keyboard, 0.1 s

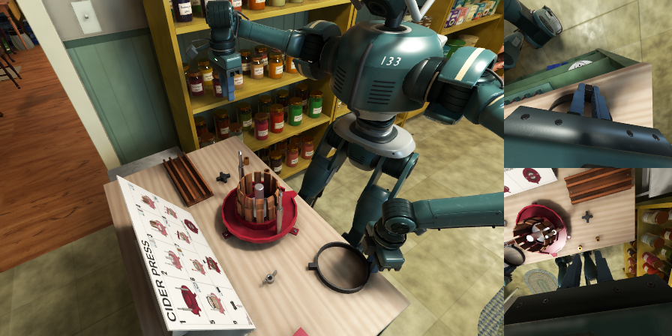R -84 344 728, 0 100 0, -52 0 85, 25. L 299 664 350, 0 100 0, 0 0 -100, 13. Base. Camera 1438, -2 66 75, 100 4 0

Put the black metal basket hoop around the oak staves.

L> r8 x13
